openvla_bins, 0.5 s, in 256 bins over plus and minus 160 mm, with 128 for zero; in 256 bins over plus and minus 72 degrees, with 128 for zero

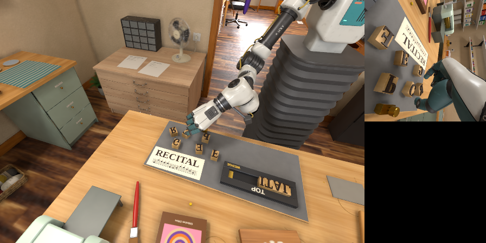R 38 25 668, -51 30 80, -60 54 -59, 32, tips 15 14 124, 15 79 125, 7 43 74, -10 40 66, -21 39 60. Base. Camera 559, 2 -71 -70

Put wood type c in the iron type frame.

120 127 137 132 127 131 83 128 128 128 128 128 128 128 128 128 128 128 128 128 128 128 128 128 128
